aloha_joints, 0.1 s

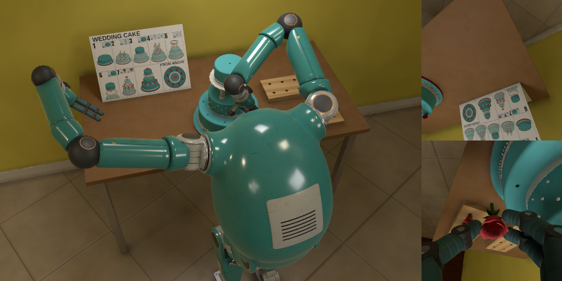R joints 141 40 -90 133 -72 96 -86, 316 -98 909, 19 -44 -88, 91 41 -1, 22, tips 0 -20 145, 12 20 147, -12 20 146. L joints 89 119 -55 83 -55 87 41, 449 540 1026, 25 -24 -94, 69 72 0, 126, tips 0 102 126, 12 -101 129, -12 -102 128. Torso joints 371. Base. Camera -726 485 2104, 61 -24 -76, -37 -93 0
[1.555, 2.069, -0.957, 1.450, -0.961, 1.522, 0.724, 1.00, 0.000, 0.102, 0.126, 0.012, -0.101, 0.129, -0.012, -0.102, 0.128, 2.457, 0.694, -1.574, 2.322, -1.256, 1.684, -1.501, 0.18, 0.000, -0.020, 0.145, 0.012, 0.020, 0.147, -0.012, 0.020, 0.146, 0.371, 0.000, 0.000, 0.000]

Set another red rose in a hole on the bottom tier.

[1.554, 2.069, -0.957, 1.450, -0.960, 1.522, 0.723, 1.00, 0.000, 0.102, 0.125, 0.012, -0.103, 0.129, -0.012, -0.102, 0.129, 2.421, 0.678, -1.510, 2.320, -1.353, 1.632, -1.704, 0.06, 0.000, -0.011, 0.142, 0.012, 0.013, 0.145, -0.012, 0.014, 0.145, 0.371, 0.000, 0.000, 0.000]
